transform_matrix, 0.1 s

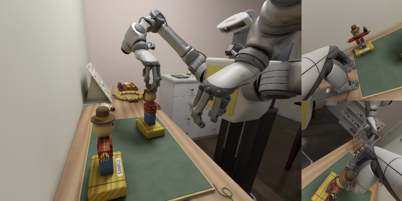R 475 -7 1027, 0 2 -100, -22 97 2, 32, tips 15 26 133, 25 74 135, 7 73 135, -11 45 65. L 420 284 1002, 2 -13 -99, -99 -14 0, 32, tips 15 -26 134, 26 -75 136, 7 -75 135, -11 -43 71. Base. Camera 665 552 1156, -31 -90 -31, -95 31 3
right matrix: -0.975 -0.223 -0.002 0.475 -0.223 0.975 0.023 -0.007 -0.003 0.023 -1.000 1.027; gripper: 0.032; thumb: 0.015 0.026 0.133; index: 0.025 0.074 0.135; middle: 0.007 0.073 0.135; ring: -0.011 0.045 0.065
left matrix: 0.137 -0.990 0.017 0.420 -0.983 -0.138 -0.125 0.284 0.126 0.001 -0.992 1.002; gripper: 0.032; thumb: 0.015 -0.026 0.134; index: 0.026 -0.075 0.136; middle: 0.007 -0.075 0.135; ring: -0.011 -0.043 0.071
base: 0.000 0.000 0.000

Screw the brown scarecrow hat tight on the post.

right matrix: -0.768 -0.641 -0.014 0.476 -0.641 0.767 0.019 -0.007 -0.002 0.023 -1.000 1.026; gripper: 0.040; thumb: 0.014 0.023 0.133; index: 0.025 0.079 0.135; middle: 0.007 0.079 0.135; ring: -0.011 0.044 0.069
left matrix: 0.137 -0.991 0.015 0.421 -0.983 -0.137 -0.124 0.284 0.125 0.003 -0.992 1.001; thumb: 0.014 -0.026 0.134
